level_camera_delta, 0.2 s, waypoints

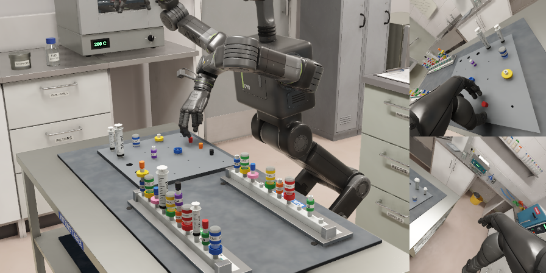R -272 261 2211, 0 100 0, -87 0 -50, 96, tips 15 -12 123, 21 106 124, 4 106 125, -13 107 122, -28 104 102. L -61 622 1818, 1 100 0, 50 0 87, 37, tips 15 -20 124, 24 -73 126, 6 -73 125, -10 -40 66, -21 -39 60. Base. Camera 1534, -1 33 94, 100 2 0

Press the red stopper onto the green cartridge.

R500500500 L500500500500500500499t499500500i500500500m500500500r500500500l500500500 B500500500
